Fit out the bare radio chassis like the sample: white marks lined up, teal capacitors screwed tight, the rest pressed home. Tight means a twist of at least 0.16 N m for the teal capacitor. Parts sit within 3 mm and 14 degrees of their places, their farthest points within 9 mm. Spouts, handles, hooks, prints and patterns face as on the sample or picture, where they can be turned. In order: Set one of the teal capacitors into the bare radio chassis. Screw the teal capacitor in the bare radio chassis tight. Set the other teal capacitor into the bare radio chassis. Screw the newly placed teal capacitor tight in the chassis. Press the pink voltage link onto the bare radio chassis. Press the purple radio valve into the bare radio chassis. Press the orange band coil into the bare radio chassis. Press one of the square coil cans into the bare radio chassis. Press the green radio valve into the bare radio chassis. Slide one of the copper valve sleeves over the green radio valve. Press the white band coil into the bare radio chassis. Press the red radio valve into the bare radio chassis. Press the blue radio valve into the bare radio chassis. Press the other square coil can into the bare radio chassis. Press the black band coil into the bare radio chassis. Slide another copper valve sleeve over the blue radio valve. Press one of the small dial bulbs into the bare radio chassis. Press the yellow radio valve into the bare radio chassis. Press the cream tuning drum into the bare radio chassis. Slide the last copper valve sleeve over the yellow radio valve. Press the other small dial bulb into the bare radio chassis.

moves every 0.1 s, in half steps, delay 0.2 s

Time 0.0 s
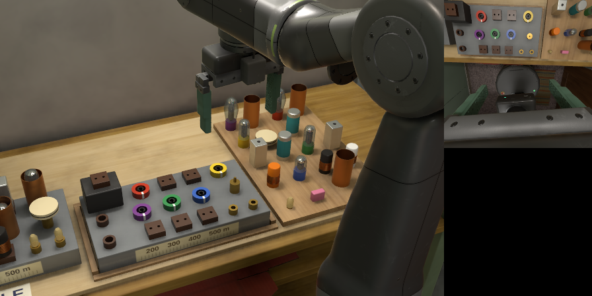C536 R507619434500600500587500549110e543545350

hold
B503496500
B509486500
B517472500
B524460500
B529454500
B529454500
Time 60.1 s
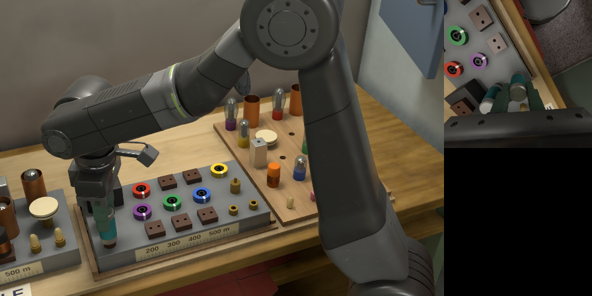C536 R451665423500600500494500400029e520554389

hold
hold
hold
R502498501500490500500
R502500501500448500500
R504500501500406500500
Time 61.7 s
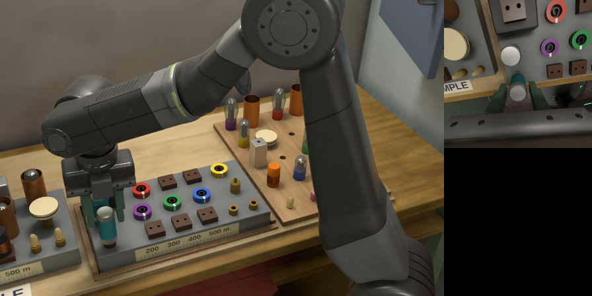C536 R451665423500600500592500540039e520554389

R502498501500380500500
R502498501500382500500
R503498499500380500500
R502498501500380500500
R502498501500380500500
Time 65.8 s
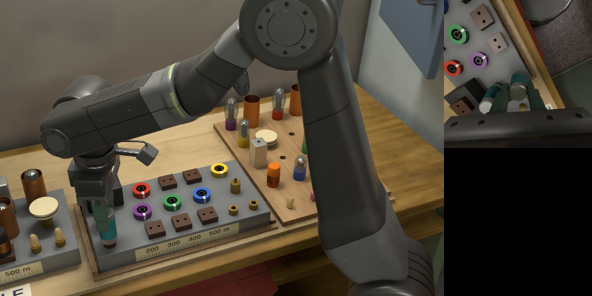C536 R451665423500600500496500400040e519555389

R502474501
R506452502
R530438511499498502500
R556438522500494500500
R582466532500490500500
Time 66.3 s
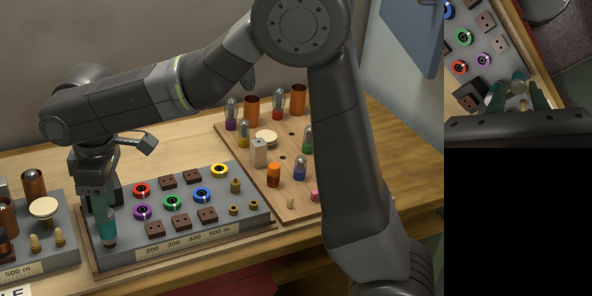C536 R452658423500600500495500400040e522553388

R595500538500488500490
R602518542500488500500
R602522542500486500500
R603526540501486498500
R603526540501486498500
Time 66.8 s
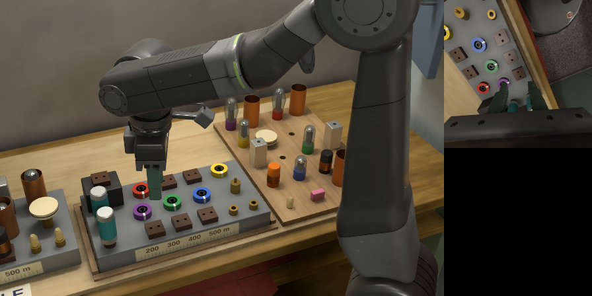C536 R475655433499600500505500400030e539548388

R600524541500486500500
R600524541502484501500
R600526541503484499500
R601526539501486498500
R600526541501486498500
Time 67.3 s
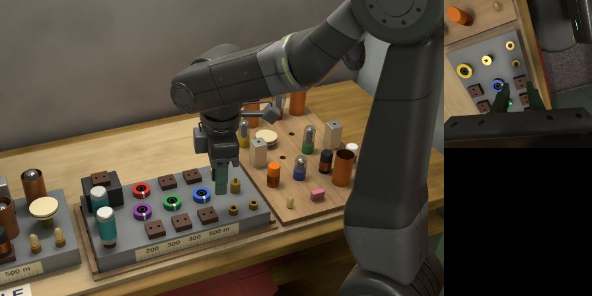C536 R499661443499600500517500401030e549547388

R600524541501486498500
R602526542501486498500
R600526541501486498500
R598526541503488499500
R595524540503490499500
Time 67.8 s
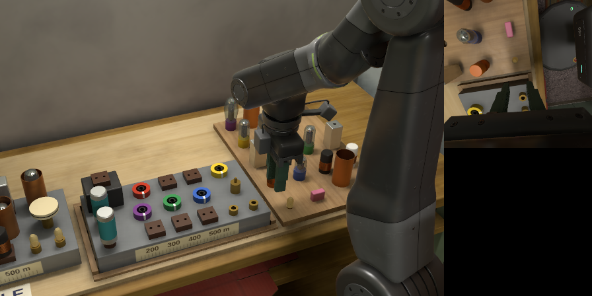C536 R530669455500600499531500405030e552547391

R580520533501492498500
R557514526
R531508514500498500500
hold
hold
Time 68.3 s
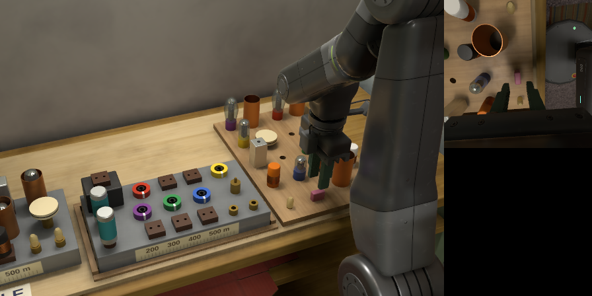C536 R550674463500600500538500408030e554548400

R498498499501500498500
hold
hold
hold
hold
R498500499
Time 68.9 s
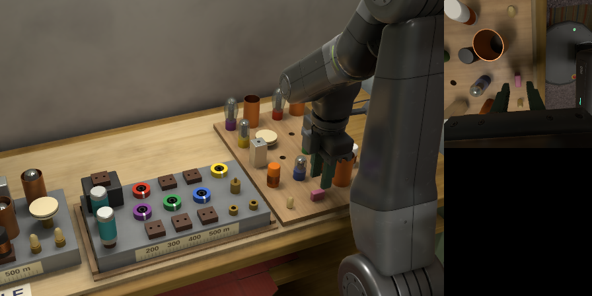C536 R550674463500600500538500408030e554548401

hold
R498500499
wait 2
R501520498
R501542498
R500548500
R498540499500500500470
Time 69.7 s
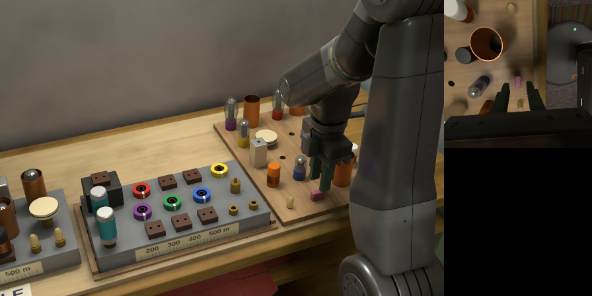C536 R550677463500600500538500408030e554548402

R498524499
R501510498
hold
hold
hold
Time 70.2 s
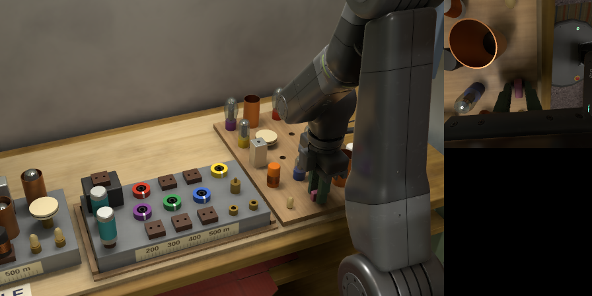C536 R550685463500600500538500408014e551551410

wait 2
R500484500
R498466499
R489444496
R474430496
R448428492
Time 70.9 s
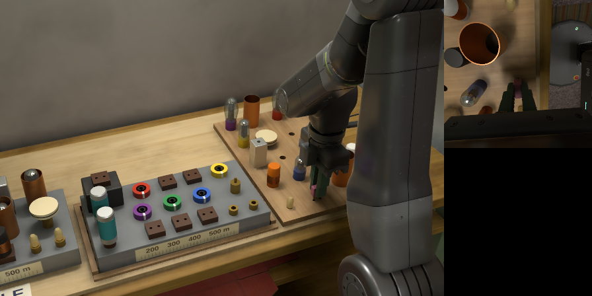C536 R550680463500600500538500408012e552550407

R423438491
R407454490
R400468490
R397476489
R395482488
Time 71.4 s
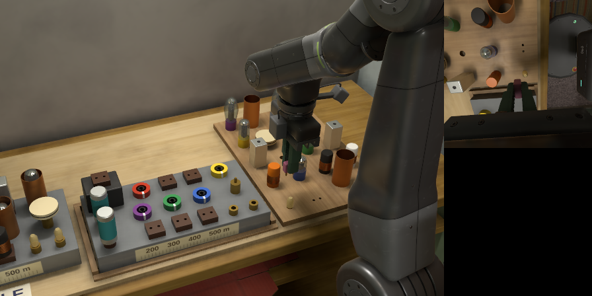C536 R531664461501600500538500408012e553547394

R393486488
R393486488
R395486488
R395486488
R395486488
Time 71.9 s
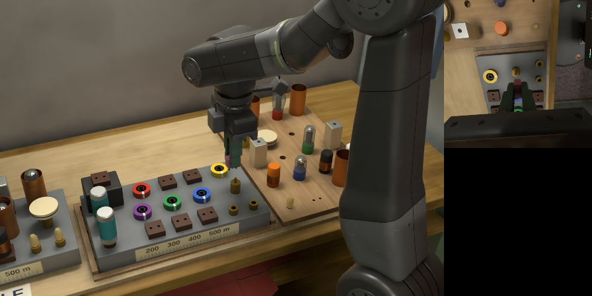C536 R503659458501600500538500408012e546548395

R395486488
R395486488
R397486489
R397484489
R397486487
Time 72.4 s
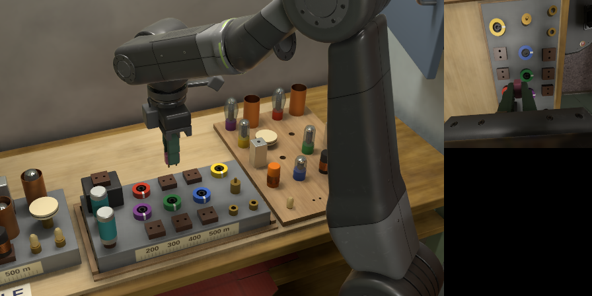C536 R474656455501600500538500408012e533551398

R397490487
R403498489
R427516492
R454530494
R480524498
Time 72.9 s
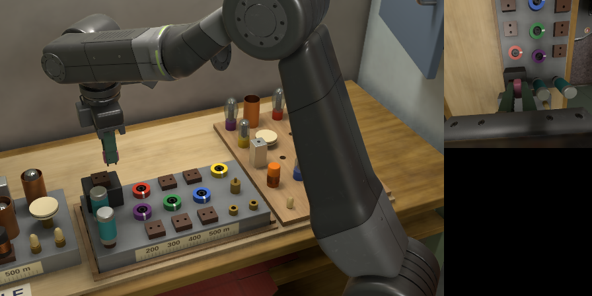C536 R447654452501600500538500408012e516558401

R496512499
R504504499
hold
hold
hold
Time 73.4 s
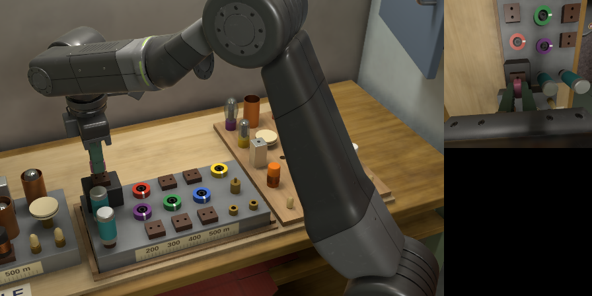C536 R442659452500600500538500408012e511561402

hold
hold
R504496499
R505496497
hold
R504498499
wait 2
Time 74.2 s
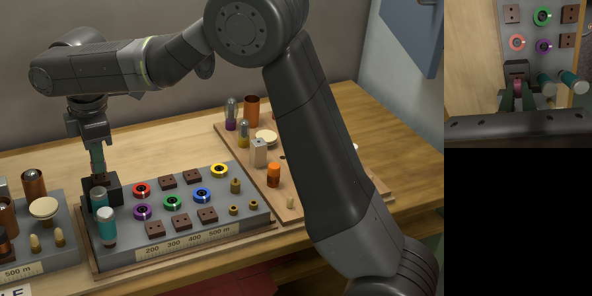C536 R443659452500600500538500408012e511561402

hold
R502500501
R502504501
R502508501
R503510499
R503510499
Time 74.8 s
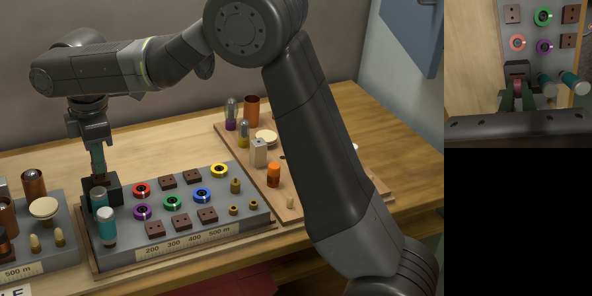C536 R443659452500600500538500408012e511561403

R503510499
R503510499
R503510499
R503510499
R503514499
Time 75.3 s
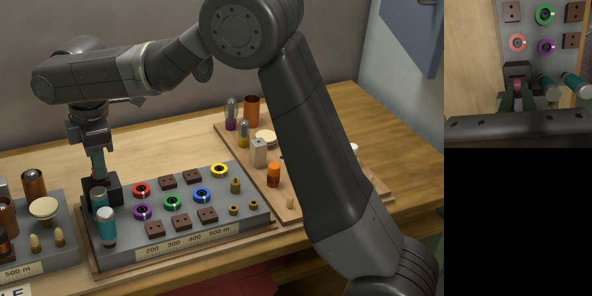C536 R443662452500600500538500408012e509562403

R503518499
R503524499
R503528499
R503534499
R503538499
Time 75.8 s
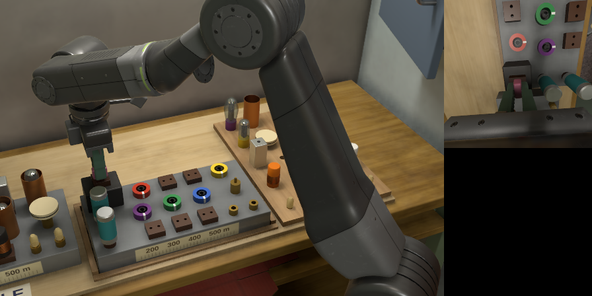C536 R443663452500600500538501408012e509562403

R503542499
R500502500500500500500
hold
hold
hold
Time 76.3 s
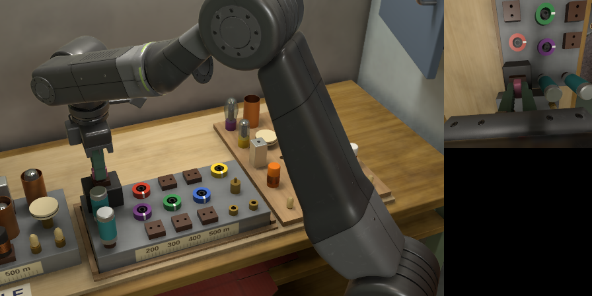C536 R443663452500600500538500408012e509562403

R502502501
hold
R502498501500500500500
hold
hold
hold
R503498499500500500511
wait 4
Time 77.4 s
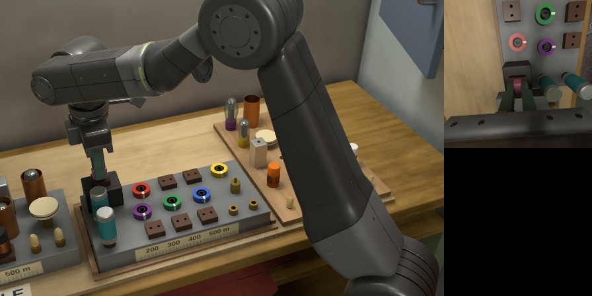C536 R443663452500600500538500408012e509562403

hold
R502494501
R504476501
R512456508500494500500
R529440528500478500500
R545442550500460500528
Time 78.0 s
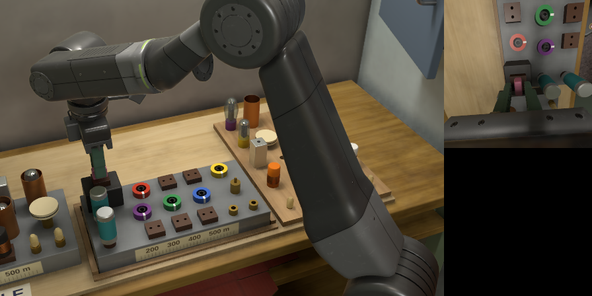C536 R443660452500600500539500408023e510562403

R559460566500446500500
R564482576500440500500
R568496579500434500500
R568504578500430500500
R567508575502428501500
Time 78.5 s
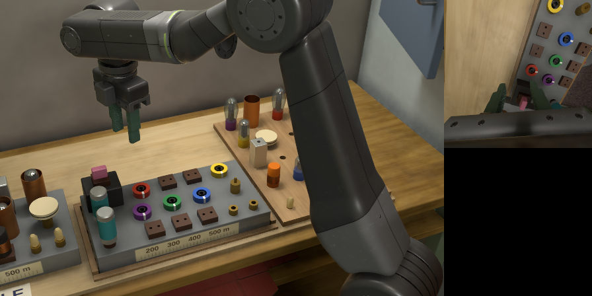C536 R455650466500600500570500429043e518559407

R565510574502428501500
R564510572500428500500
R562510571501428498500
R562510571501426498500
R562510571500426500500
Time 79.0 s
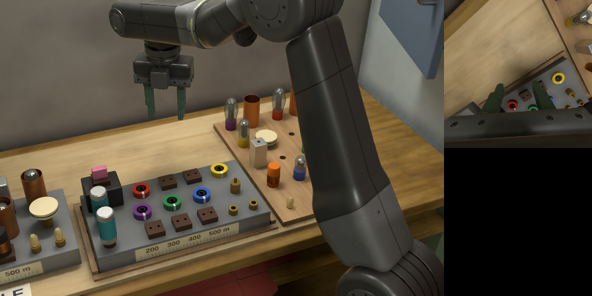C536 R473652489500600500600500494051e522560416

R565510574502428501500
R567510575502428501500
R566510577500430500500
R564512576501434498500
R565512574503440499500
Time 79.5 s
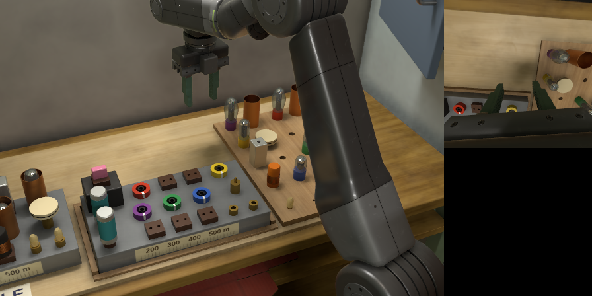C536 R491655509500600500582501558051e526564428

R561514567502448501500
R547518552500462500500
R529520534500476500500
R512510514
R504502501503498499500
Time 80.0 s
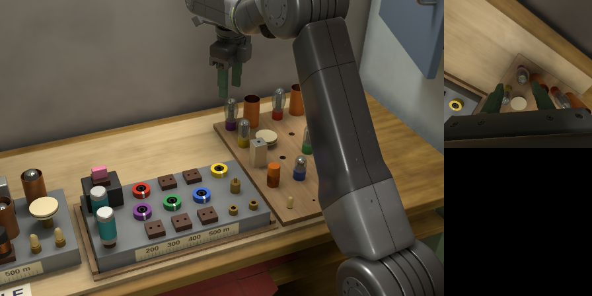C536 R505660527500600499547501588051e530572442

hold
hold
R501498498500500500500
R501500498
R501514498
R501534498
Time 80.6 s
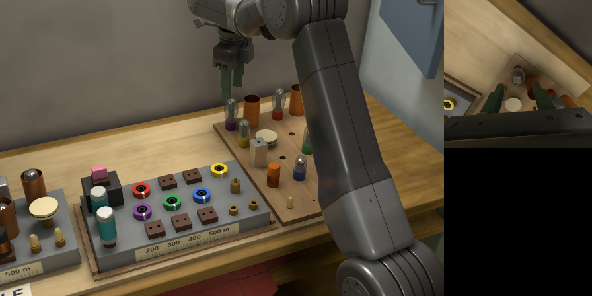C536 R506661528500600500545500589051e530573443

R501548498
R500552500
R501548498
R501542498500500500460
R501528498500500500460
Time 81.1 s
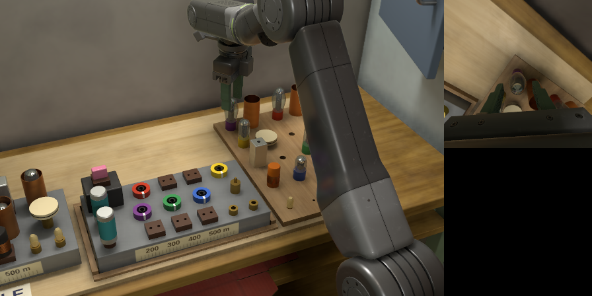C536 R506670528500600500545500589051e529575446

R501514498500500500460
R501502498
R501498498500500500490
R501498498500500500490
R501498498500500500490
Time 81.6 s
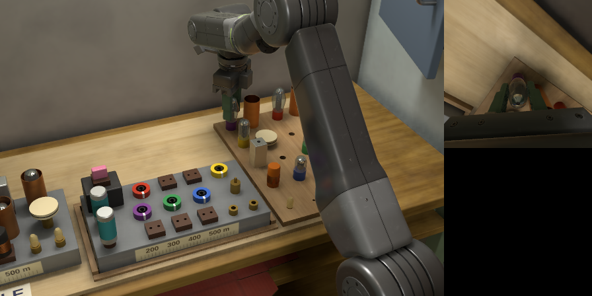C536 R506677528500600500545500589034e528578448

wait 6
R499500497
hold
R499500497
hold
hold
R501484498
R499466496
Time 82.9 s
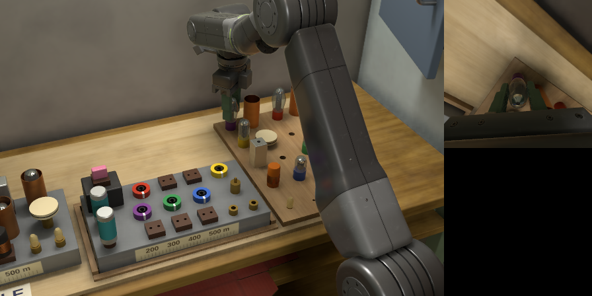C536 R506677528501600500545500589033e527578448

R495444488502504501500
R488432477500508500500
R477432453500512500500
R465444429500516500500
R458458412500520500500
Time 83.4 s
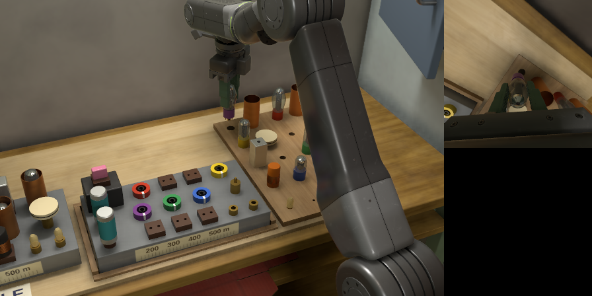C536 R504665525500600500548500588033e529573443

R456474407499522502500
R454486406499522502500
R454492406498522499500
R454494404498524499500
R454494404500524500500
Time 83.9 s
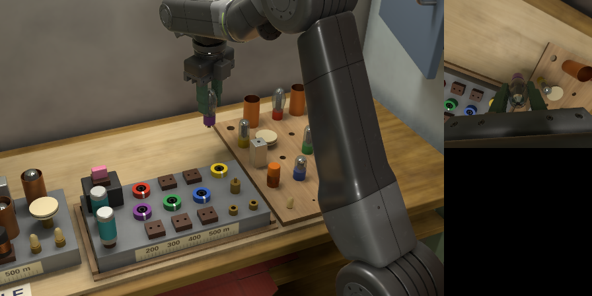C536 R492657501500600501564500577033e529562426

R454494404499524502500
R454496404499524502500
R454496406500524500500
R454494406500524500500
R454494404497522501500
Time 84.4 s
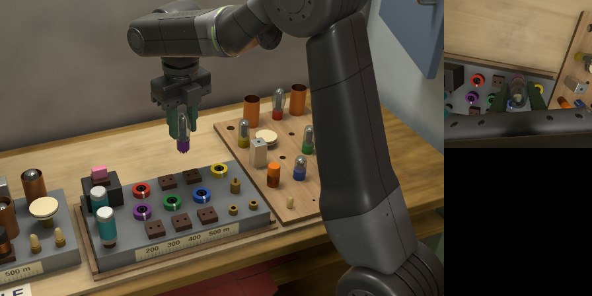C536 R479656476500600501580500560033e528556410

R456496405497520501500
R456500407500520500500
R456508411500518500500
R469524432499512502500
R481534459499508502500
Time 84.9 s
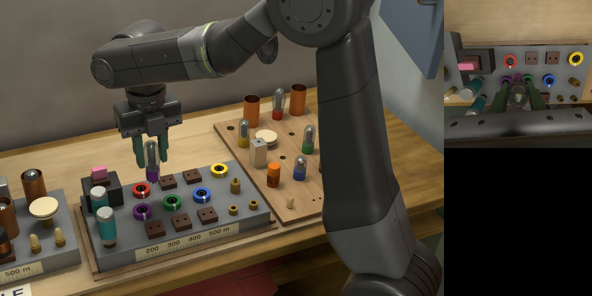C536 R467656450501600501590499543033e528553398

R493528481
R499514496
R502504501
hold
hold
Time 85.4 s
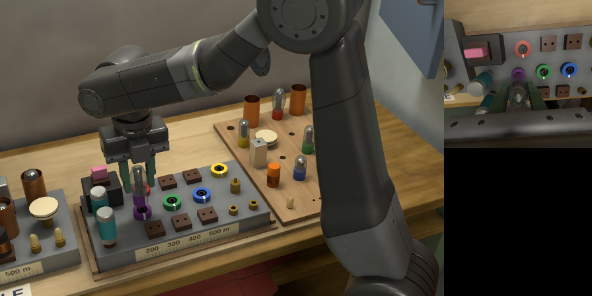C536 R463662442500600500592500538033e525553395

hold
hold
hold
R504498501
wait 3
R503500499500508500500
R503500499500524500500
R501498498500534500500
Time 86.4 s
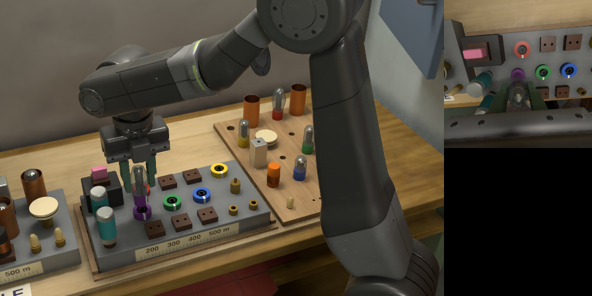C536 R463662443500600500592500538033e525553396

R501498498500536500500
R503498499500536500500
R503498499500538500500
R503498499500538500500
R503500499499536502500
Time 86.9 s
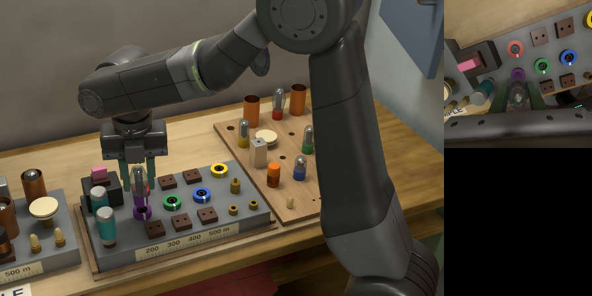C536 R463662443500600500599500511033e525553396

R503500499499536502500
R502498501500538500500
R500500500500528500500
R501506498500514500500
R503510499
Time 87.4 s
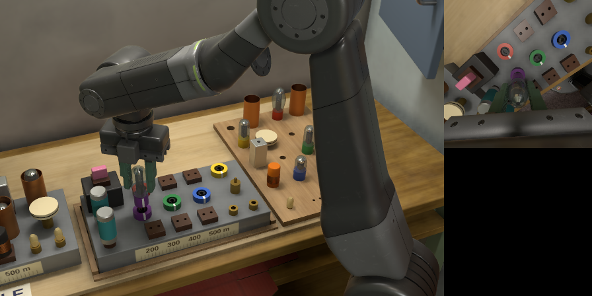C536 R463662442500600500597500475033e525553396

R503510499
R502510501
R502510501
R502510501
R503510499
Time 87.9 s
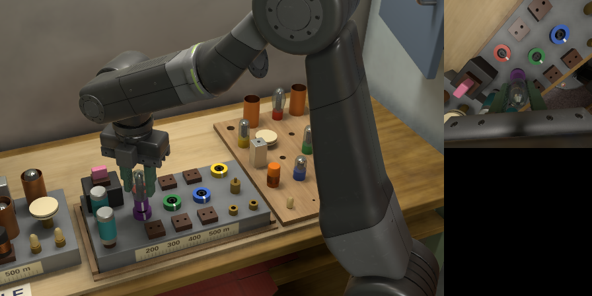C536 R463665442500600500595500469033e524554396

R503510499
R503514499
R503518499
R503522499
R503526499
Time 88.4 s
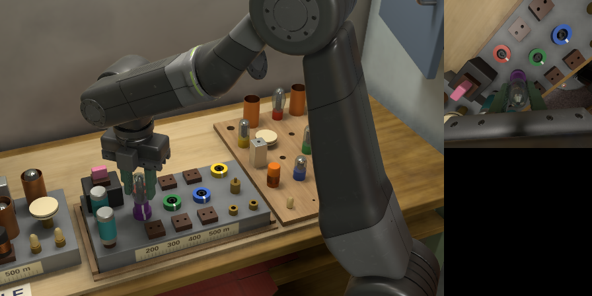C536 R463666442500600500595500470033e523554397

R503532499
R503536499
R499500502
R500500500
hold
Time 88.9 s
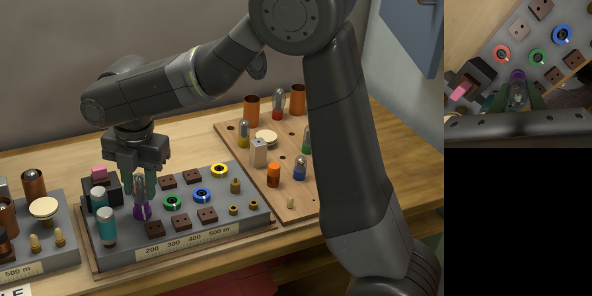C536 R463666442500600500595500470033e522554397

hold
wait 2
R500502500502500501511
R503502499
hold
hold
